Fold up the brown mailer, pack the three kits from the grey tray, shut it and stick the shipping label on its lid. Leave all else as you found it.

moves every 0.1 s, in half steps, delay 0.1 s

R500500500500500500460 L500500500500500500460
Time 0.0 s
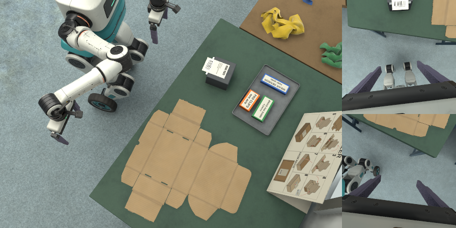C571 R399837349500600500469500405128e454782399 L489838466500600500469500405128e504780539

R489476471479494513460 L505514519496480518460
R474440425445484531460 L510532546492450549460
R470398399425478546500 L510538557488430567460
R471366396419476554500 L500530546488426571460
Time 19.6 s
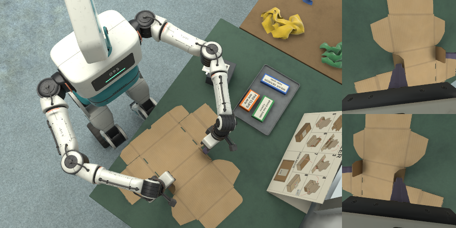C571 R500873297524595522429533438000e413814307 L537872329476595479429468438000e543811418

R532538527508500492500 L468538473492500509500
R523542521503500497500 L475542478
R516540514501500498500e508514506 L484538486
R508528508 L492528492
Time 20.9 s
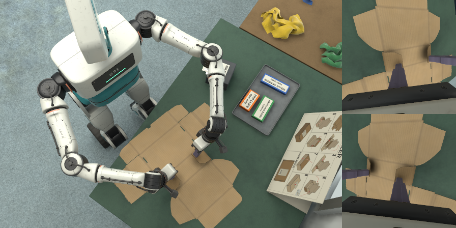C571 R500874306524595520429532437000e411816306 L528874330477595479428469438000e543813419

R405478541484500521500 L471478601519500482500
R398490538485500520500 L475490607518500484500
R395500535486500518500 L481502608516500483500
R396508529488500519500 L486510607516500483500
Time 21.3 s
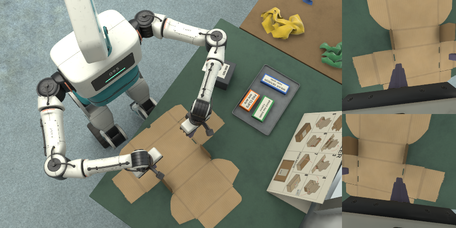C571 R479869315511599508425513435000e399808302 L522869352491599490425487435000e548804430

R394518523490500518500 L491516610515500487500
R393524519492500514500 L496522608513500490500e514496563
R396534513 L501534603e513502575
R405544507 L504544596e509518578
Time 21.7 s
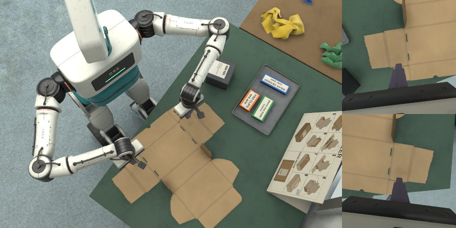C571 R454874320501600499425500434000e381809301 L520874378500600499425500434000e552803447

R429554504 L505554572e506526566
R455556502 L506556546
R478536499 L504536521
R494510499
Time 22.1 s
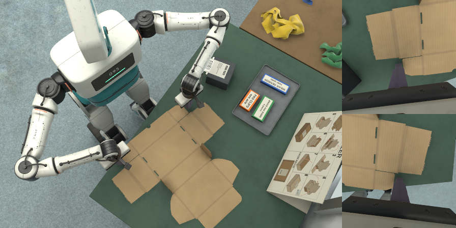C571 R443885321500600500425500434000e370813302 L521884389500600500425500434000e553807457

L500502500
hold
hold
hold
R501500498
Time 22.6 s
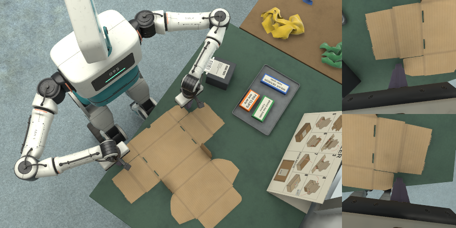C571 R442885321500600500425500434000e370813302 L521885389500600500425500434000e553808457

hold
hold
hold
R503502512e507494499 L492502499
R507502523 L486502496500502500500
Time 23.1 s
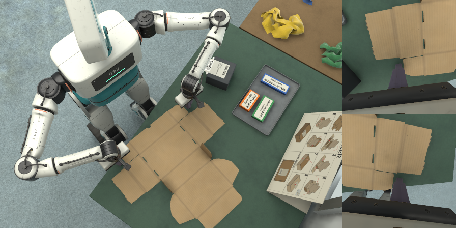C571 R443885321500600500424500434000e370813302 L521885389500600500425500434000e553807457

R508502517 L490502498
R504500506 L496500500
R501488503 L498488499
R503476503 L499476497
